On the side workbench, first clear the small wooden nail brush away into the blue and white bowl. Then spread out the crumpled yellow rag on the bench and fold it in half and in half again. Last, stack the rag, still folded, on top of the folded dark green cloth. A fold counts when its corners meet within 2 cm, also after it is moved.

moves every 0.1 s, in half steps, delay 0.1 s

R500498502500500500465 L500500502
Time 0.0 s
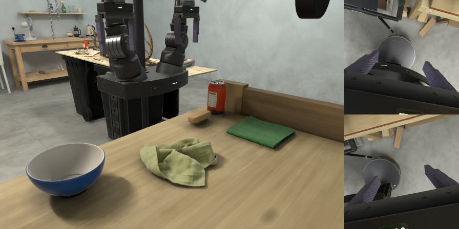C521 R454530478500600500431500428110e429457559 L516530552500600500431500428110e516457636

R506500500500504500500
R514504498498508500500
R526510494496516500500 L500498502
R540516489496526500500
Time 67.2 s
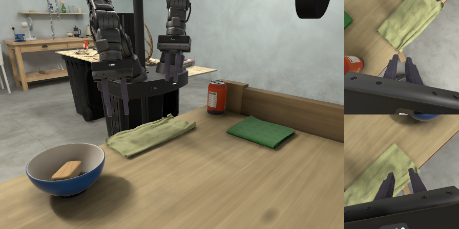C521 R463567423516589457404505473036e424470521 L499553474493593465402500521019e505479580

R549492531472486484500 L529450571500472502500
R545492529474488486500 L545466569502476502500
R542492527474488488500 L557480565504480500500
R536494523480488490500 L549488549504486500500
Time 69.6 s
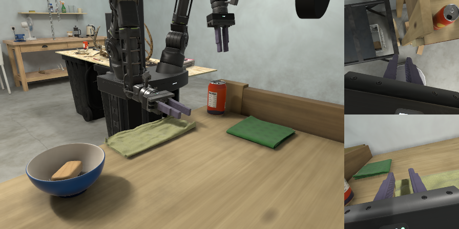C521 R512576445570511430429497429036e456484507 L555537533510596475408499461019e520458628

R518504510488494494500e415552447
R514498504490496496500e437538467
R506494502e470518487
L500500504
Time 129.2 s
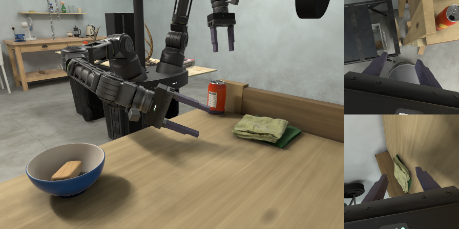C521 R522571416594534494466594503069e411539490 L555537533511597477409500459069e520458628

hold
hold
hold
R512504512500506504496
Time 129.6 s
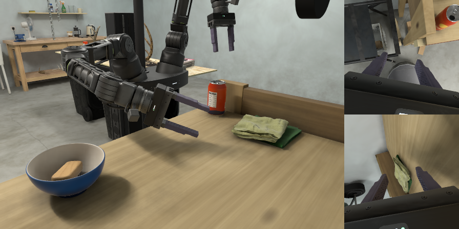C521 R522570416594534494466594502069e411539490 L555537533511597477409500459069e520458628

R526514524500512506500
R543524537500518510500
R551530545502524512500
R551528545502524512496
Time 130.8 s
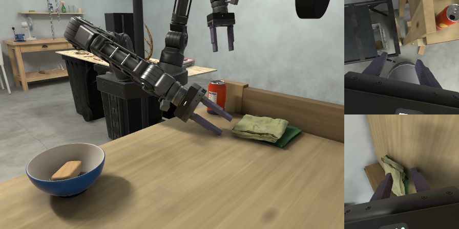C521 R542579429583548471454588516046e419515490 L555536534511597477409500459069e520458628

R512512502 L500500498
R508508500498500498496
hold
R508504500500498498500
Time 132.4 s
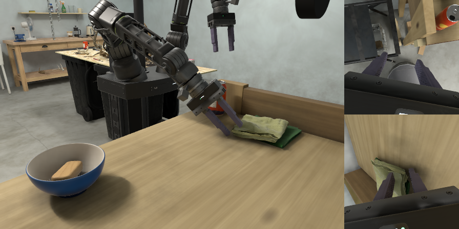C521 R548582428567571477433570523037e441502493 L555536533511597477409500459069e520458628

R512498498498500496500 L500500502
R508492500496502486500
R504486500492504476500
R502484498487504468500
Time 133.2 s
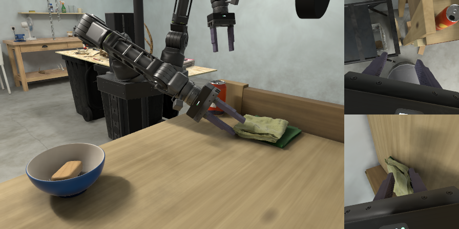C521 R550578426582548469455588517037e429512489 L555537533511597477409500459069e520458628

R500498502498500496500
hold
hold
R496502504
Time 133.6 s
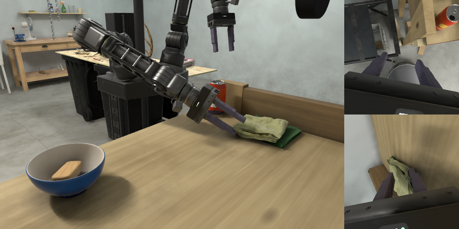C521 R551578425583545468458589516037e427516488 L555537533511597477409500459069e520458628

R490506504
R482506504
R478502504
R472498502500498500500
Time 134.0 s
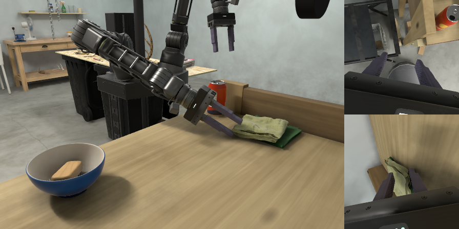C521 R548580426583545468458589516037e425517488 L555537533511597477409500459069e520458628

R466496501500496500500
R458492497500492498500
R452484491498486496533
R448476481498482492500
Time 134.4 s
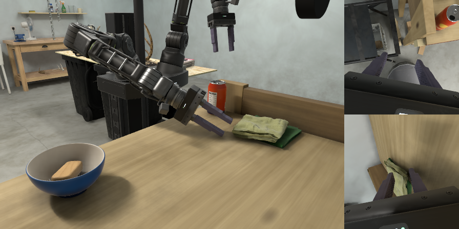C521 R540579425585545472458589514037e417520489 L555537533511597477409500459069e520458628

R446472475498478490500e466578503
R446472473498476490500e482572502 Le500500498
R448474473498478490500
R458478481498482490500
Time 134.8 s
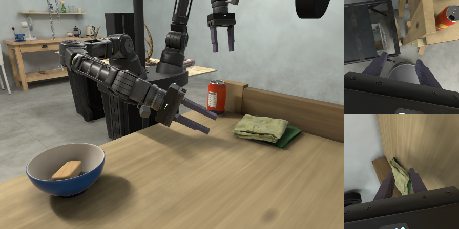C521 R528573419591538486462592506037e409534491 L555536533511597477409500459069e520458628

R470482487500486492500
R484488494500492496500
hold
hold
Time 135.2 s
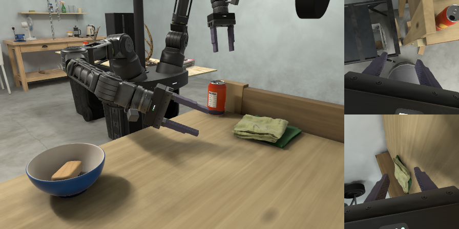C521 R522570416594534493466594502066e410539490 L555537533511597477409500459069e520458628

hold
hold
hold
hold
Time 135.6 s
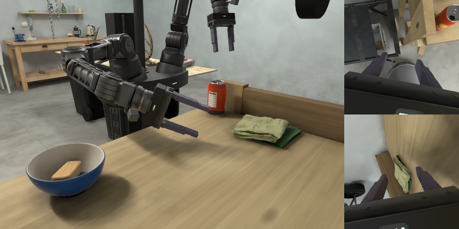C521 R522570416594534493466594503070e410539490 L555537533511597477409500459069e520458628

hold
hold
hold
hold
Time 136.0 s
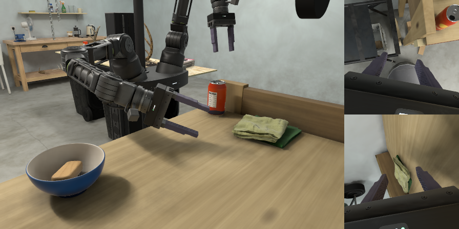C521 R522570416594534493466594503070e410539490 L555537533511597477409500459069e520458628

hold
hold
hold
hold
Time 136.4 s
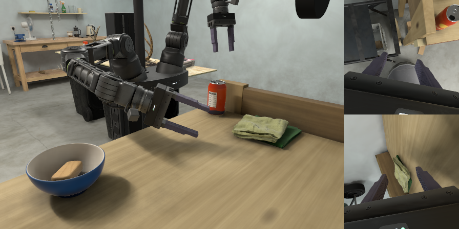C521 R522570416594534493466594503070e410539490 L555537533511597477409500459069e520458628

hold
hold
hold
hold
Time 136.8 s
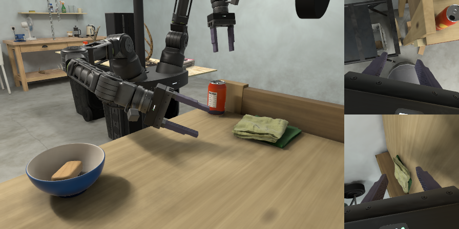C521 R522570416594534493466594503070e410539490 L555537533511597477409500459069e520458628

done
